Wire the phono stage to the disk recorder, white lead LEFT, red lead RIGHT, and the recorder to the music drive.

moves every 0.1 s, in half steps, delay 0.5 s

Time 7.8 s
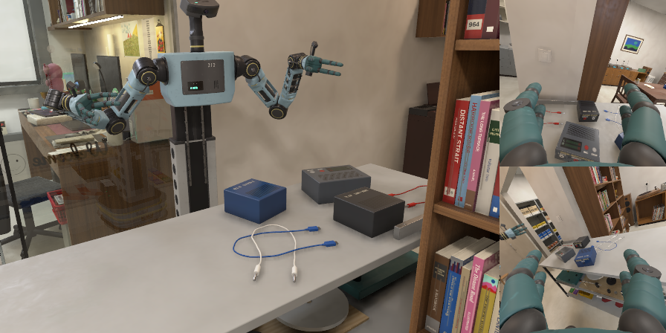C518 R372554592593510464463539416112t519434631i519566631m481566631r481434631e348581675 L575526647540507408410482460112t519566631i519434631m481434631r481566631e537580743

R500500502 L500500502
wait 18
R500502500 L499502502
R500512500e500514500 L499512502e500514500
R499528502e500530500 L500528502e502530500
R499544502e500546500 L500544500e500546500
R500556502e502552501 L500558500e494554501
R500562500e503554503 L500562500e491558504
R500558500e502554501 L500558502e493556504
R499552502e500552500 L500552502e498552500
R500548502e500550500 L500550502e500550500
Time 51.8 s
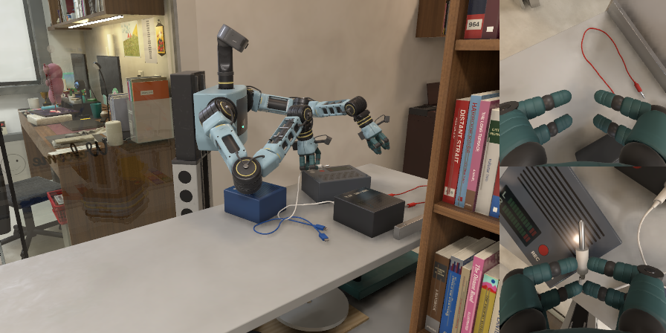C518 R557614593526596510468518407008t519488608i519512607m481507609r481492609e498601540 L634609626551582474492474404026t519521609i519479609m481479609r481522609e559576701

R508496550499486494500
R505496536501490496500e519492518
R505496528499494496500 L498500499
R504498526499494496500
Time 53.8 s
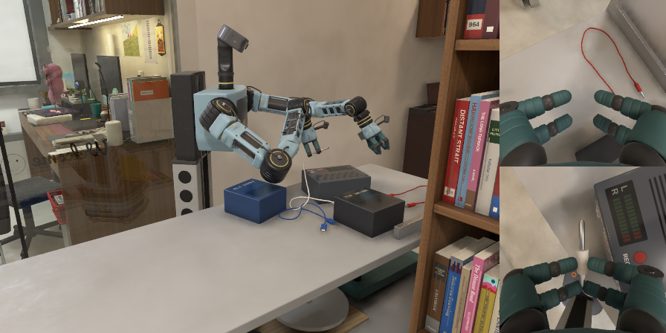C518 R564612629533593514502514401008t519488608i519512607m481507609r481492609e520600562 L634610626551582474492474404026t519521609i519479609m481479609r481522609e559576701

B502524472
B502531465
B503537458
B504543450
B506548443
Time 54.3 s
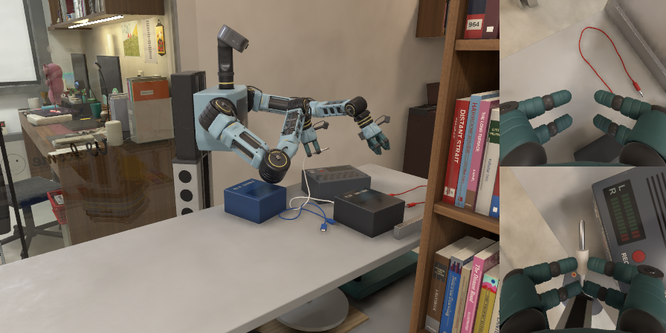C518 R564612628534593513500514401008t519488608i519512607m481507609r481492609e519600562 L634610625550582473490475404026t519521609i519479609m481479609r481522609e560576701

B506553437
B507557432
B507561428
B508565424
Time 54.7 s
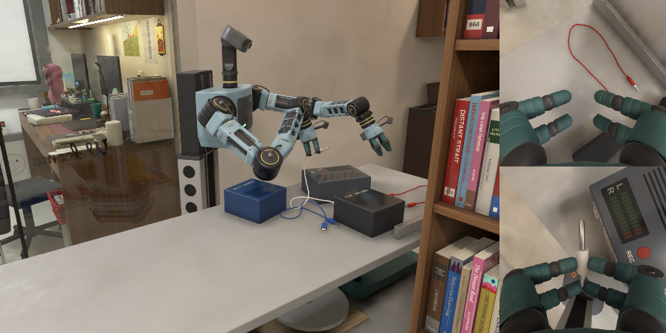C518 R565612631535593509489514402008t519488608i519512607m481507609r481492609e513600569 L634610620547582468480474405026t519521609i519479609m481479609r481522609e568576703

B508568420
B509570417
B510571416
B510572415
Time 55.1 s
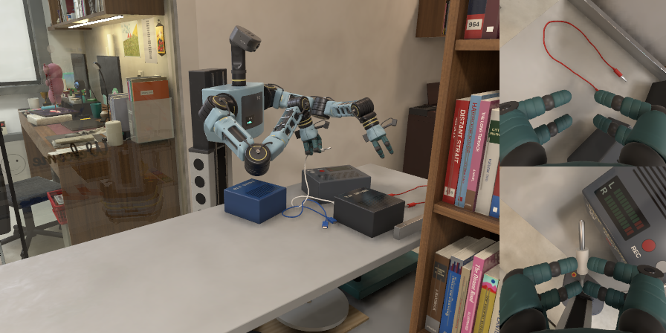C518 R568612634536593503471514405008t519488608i519512607m481507609r481492609e505600582 L633610609540582459462474411026t519521609i519479609m481479609r481522609e583576704

B509572415
B509571415
B509570417
B509569419
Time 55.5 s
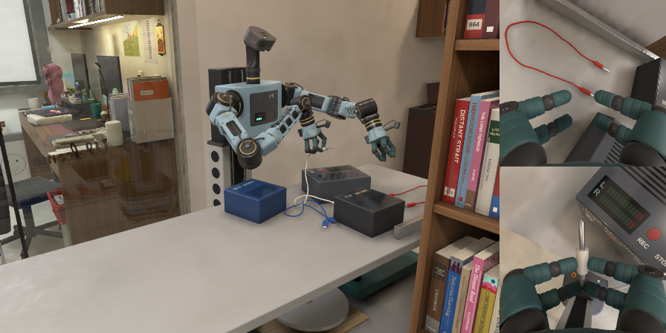C518 R571612637536593494449514415008t519488608i519512607m481507609r481492609e498600601 L629610598529582451442474423026t519521609i519479609m481479609r481522609e602576701

B508566422
B508562426
B507558431
B506554436
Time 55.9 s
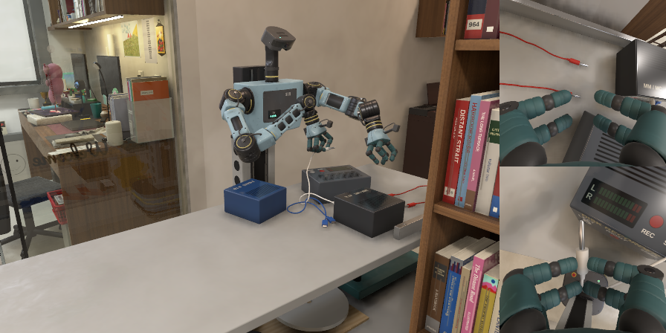C518 R576612639533593485429514431008t519488608i519512607m481507609r481492609e496600623 L621609587516582445425474440026t519521609i519479609m481479609r481522609e622576693

B505549442
B505544449
B504538455
B503532462
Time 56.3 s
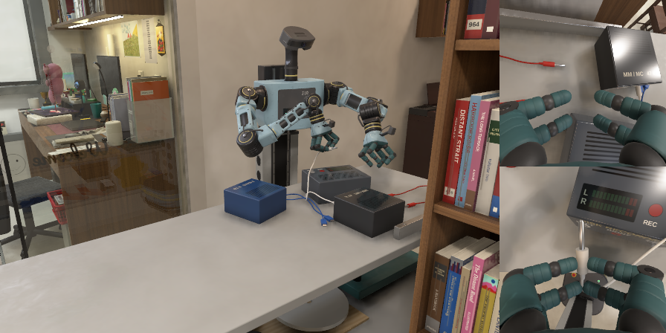C518 R580612640529593478416514448008t519488608i519512607m481507609r481492609e499600642 L613610579503582443413474458026t519521609i519479609m481479609r481522609e637576682

B502525470
B501519479
B500512487
B500505494
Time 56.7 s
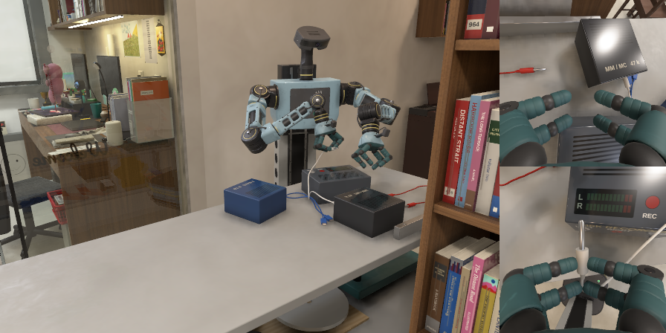C518 R584612640525593474408514463008t519488608i519512607m481507609r481492609e504600656 L606610574494582443407474473026t519521609i519479609m481479609r481522609e647576671

hold
hold
hold
hold
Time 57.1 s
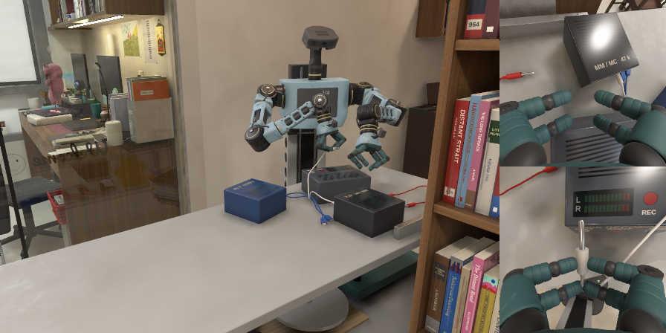C518 R585612640522593472405514471008t519488608i519512607m481507609r481492609e508600664 L602610572489582444405474481026t519521609i519479609m481479609r481522609e653576665

hold
R501510506505500505500 L503516505
R505524511513500509500 L504534509
R508544515523500517500e523500494 L507548511
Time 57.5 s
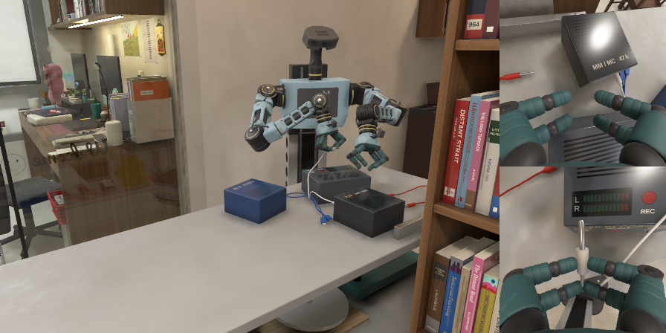C518 R585612640523593472405514471008t519488608i519512607m481507609r481492609e508600664 L601610572489582444405474481026t519521609i519479609m481479609r481522609e652576664

R510560516530502522500e522490489 L507552511
R507572513530502523500e522492490 L504546509498502500500
R503578505528502522500e522500497 L502540510
R502576501525500519500 L500532508
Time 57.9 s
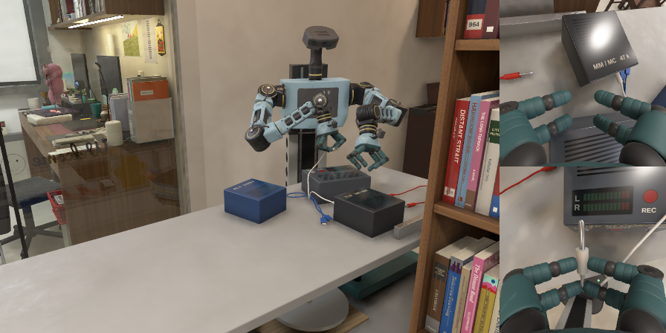C518 R585613640521594473405513471008t519488608i519512607m481507609r481492609e508600664 L601611573489582444405474481026t519521609i519479609m481479609r481522609e653576664

R503566495522500515500 L499528506
R503544489 L499518504
R504522483505500505500
R505506480
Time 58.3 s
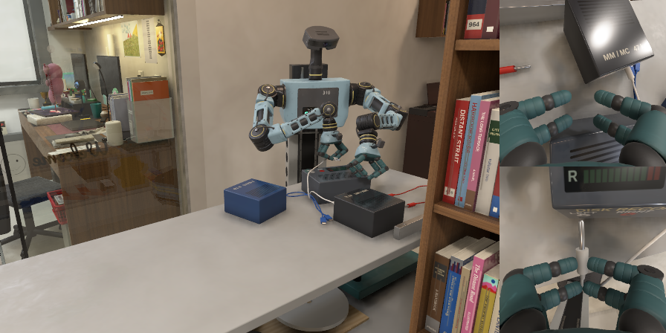C518 R586624642508599489404505474008t519488608i519512607m481507609r481492609e512600663 L602620574488582444405474482026t519521609i519479609m481479609r481522609e655580666

R506498482
R503498489
hold
hold
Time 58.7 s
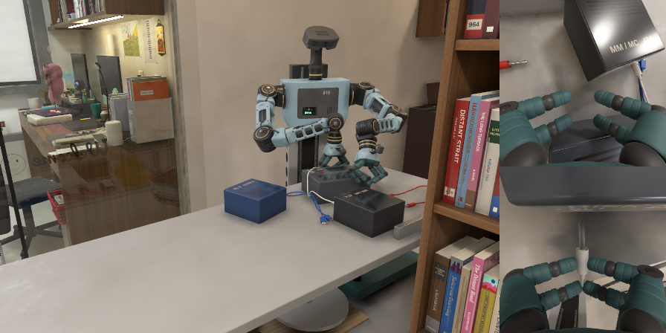C518 R586635641500600502403500474008t519488608i519512607m481507609r481492609e517601663 L602624574488582444405474482026t519521609i519479609m481479609r481522609e655583667

hold
hold
hold
hold
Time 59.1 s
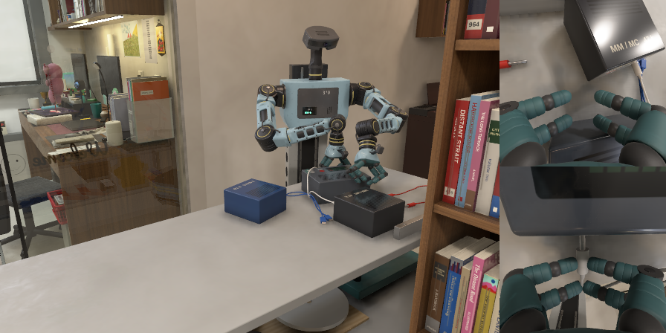C518 R587635638499600501403499474008t519488608i519512607m481507609r481492609e518600663 L602625575488582444405474482026t519521609i519479609m481479609r481522609e655583667

L499498502
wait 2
R502498491t500510493i500485489m500484486r500516486 L499498504
R505498480t500516486i500478478m500477474r500523474 L498498509
R508498473t500518483i500476472m500475468r500525468 L497500511
R507500471i500476472r500525468 L497500513
R507500469r500524469 L497500513
R507500469 L497500513r500499500
R504500483m500477471r500523471 L497502511
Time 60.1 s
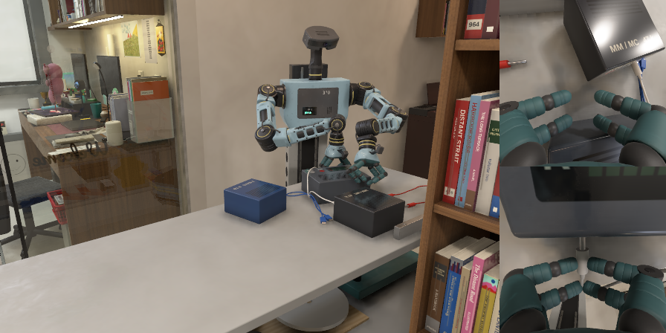C518 R587635638499600501403500474007t519488607i519512607m481507609r481492609e518600663 L602624575488582444405474482026t519521609i519479609m481479609r481522609e655583667

R500498502 L498500507
R498500509 L497502503r500498499
R497500515 L498502500500500498500m500501499
R495500522 L496500509m500501499r500498499
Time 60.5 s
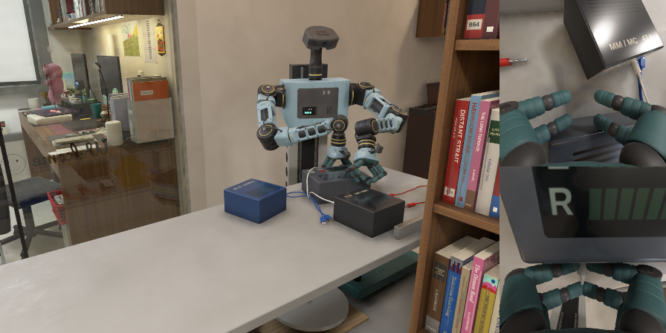C518 R589635633499600501404500474005t519490606i519511607m481504607r481495607e521598661 L602624576488582443405474482026t519521609i519479609m481479610r481522609e656583667

R494500528 L495500520
R492500535 L493498531
R492500537 L492498535
R492500537 L490500535
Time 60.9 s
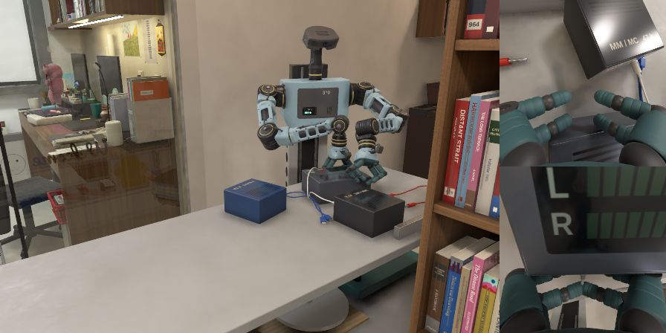C518 R589635632500600501403500474005t519490605i519511607m481504607r481495607e521598661 L602624575488582444405474482026t519521609i519479609m481478610r481521609e656583667

R495500532 L489500531r500501501
R498500525 L490502525
hold
Lr500502501
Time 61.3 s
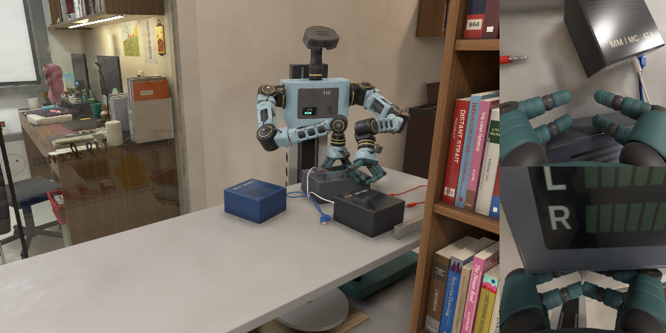C518 R588635635499600501403500474004t519490605i519511607m481504607r481495607e519600662 L602624577488582444405474482026t519521609i519479609m481479609r481520608e658584668

R499500504 L495502505r500502501
Lr500503501
hold
hold
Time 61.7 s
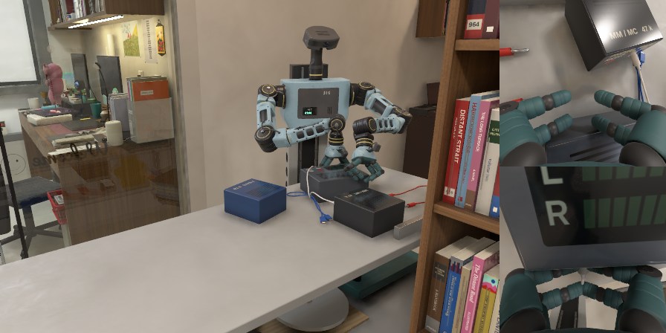C518 R587635639499600501403500474004t519490605i519511607m481504607r481495607e518601663 L601624581488582444405474482026t519521609i519479609m481479609r481519608e660584669

Lr500503502
Rt500516486i500477473m500478472 L497498503
Rt500511491i500482482m500484481r500517481 L497478503
Rt500499500i500496496m500501496r500500496 L499454504
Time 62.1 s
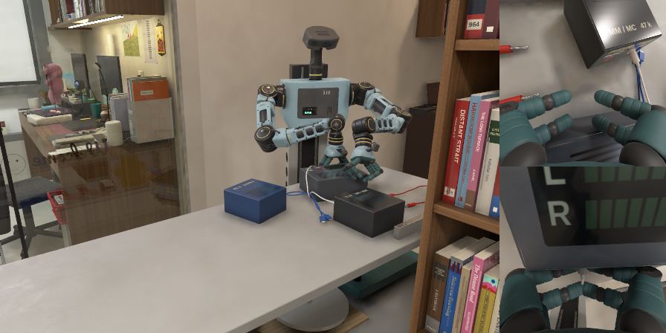C518 R587635640499600501404500474004t519490605i519510607m481504607r481495607e518601663 L601624582488582444405474482026t519521609i519479609m481479609r481520608e659584669

Rt500490503i500509501m500515501r500486501 L506430509499506494500
Rt500489504i500511502m500517502r500483502 L518424516499514488500m500499500r500499499
Rt500489504i500512503m500519504r500481503 L532442523499524480500
Rt500495501i500507502m500509502r500491501 L541466531500530475500m500500501
Rt500499500i500502501m500502501r500498501 L545486534500534473500m500501500
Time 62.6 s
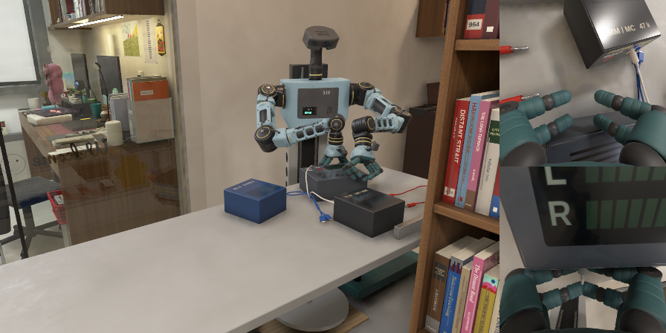C518 R587635640499600501404500474005t519490605i519511607m481504607r481495607e518601663 L600623582488582444405474482026t519521609i519479609m481479609r481522610e659584668

R500496502m500499500r500501500e497490495 L547494534499536471500m500501500r500499500
R500480502t500501500i500499500e495478487 L547496534499536471500
R499460502t500501500r500501500e493462479 L547498534501536471500
R498436500e493446471 L547498534502534473500
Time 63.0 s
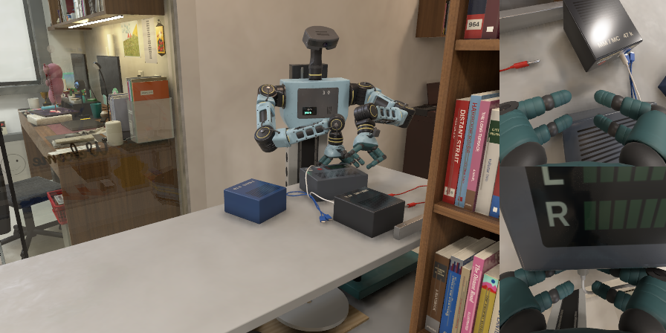C518 R587635639499600501403500474027t519478610i519521609m481521609r481479609e518601663 L604611585490582444402482492026t519521609i519479609m481479609r481522609e663579668

R500418498500500498500e493428465 L547498534502536473500
R502412483497500497500e493416465 L547498534502536473500
R506416464494498493500e492414469 L547496534502536473500
R510436438487498489500e495432479 L547496534504536472500
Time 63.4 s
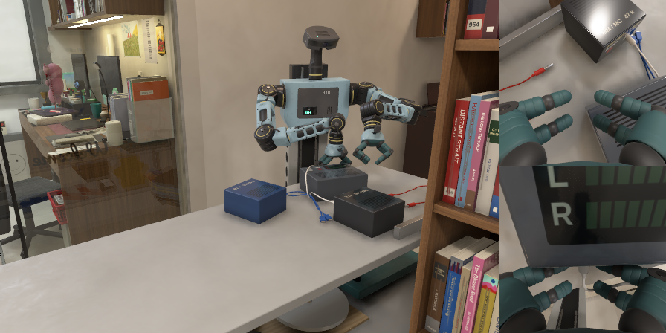C518 R587632640499600501403500474027t519478609i519522609m481521609r481478609e517598661 L614610591492584446401501516026t519521609i519479609m481479609r481521609e673576672

R515458416482496484500 L545498534504536474500
R518476403479496482500 L545498534504536474500
R518486397479494480500 L545498534504536474500
R518488397477494481500 L547496534502536475500
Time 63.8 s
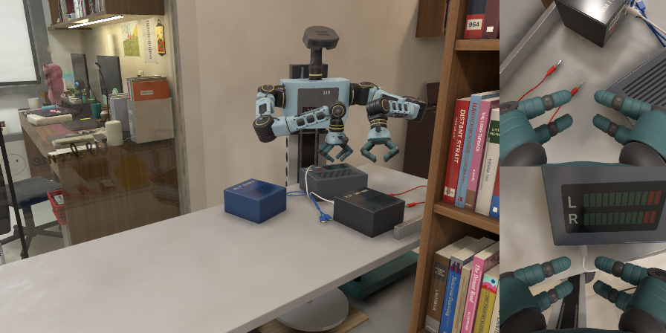C518 R587620638500600500404500474027t519479609i519522609m481521609r481479609e516588657 L621610596495585448407515534026t519521609i519479609m481479609r481521609e679574676

R518490395474494479500 L547496534504536474500
R518490397474496479500 L545496532504534474500
R517492399475496481500 L541498531505532476500
R515492408477496483500 L531498525504526483500
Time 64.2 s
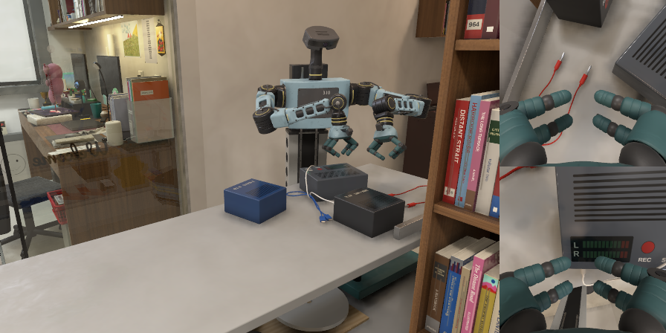C518 R591613623509599491404506471027t519479609i519521609m481521609r481479609e516579654 L629610602497587450421528554026t519521609i519479609m481479609r481521609e685572681

R514494421480496486500 L523498517503520487500
R511496442483498490500 L515498513502514491500
R505498462488498493500 L511498510501508494500
R502498481
